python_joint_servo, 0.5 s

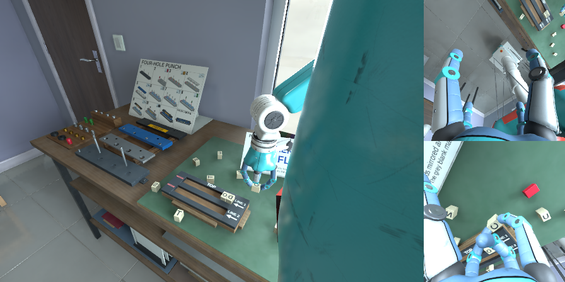R joints -6 79 -44 110 55 -51 -61, 210 -482 77, 0 0 -100, -12 99 0, 73, tips 0 -104 100, 17 0 125, 0 -17 79, -16 0 124. L joints 103 16 -68 89 -78 95 4, 348 -67 477, 0 0 -100, 0 -100 0, 126, tips 0 73 123, 73 0 123, 0 -73 123, -73 0 123. Torso joints 650. Base. Head -60 32. Camera 121 -78 466, 42 -73 -53, -87 -50 0
right.servo_j([-0.105, 1.373, -0.762, 1.926, 0.962, -0.886, -1.072])
right.gripper.move(0.073)
right.move_thumb(0.000, -0.104, 0.100)
right.move_index(0.017, 0.000, 0.125)
right.move_middle(0.000, -0.017, 0.079)
right.move_ring(-0.016, 0.000, 0.124)
left.servo_j([1.804, 0.287, -1.182, 1.546, -1.354, 1.653, 0.075])
left.gripper.move(0.126)
left.move_thumb(0.000, 0.073, 0.123)
left.move_index(0.073, 0.000, 0.123)
left.move_middle(0.000, -0.073, 0.123)
left.move_ring(-0.073, 0.000, 0.123)
torso.move(0.650)
base.move(0.000, 0.000, 0.000)
head.move(-1.048, 0.560)

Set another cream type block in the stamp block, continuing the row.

right.servo_j([0.219, 1.318, -0.973, 1.909, 1.005, -0.988, -1.984])
right.move_thumb(0.000, -0.104, 0.101)
right.move_index(0.009, 0.000, 0.121)
right.move_middle(0.000, -0.017, 0.080)
right.move_ring(-0.008, 0.000, 0.122)
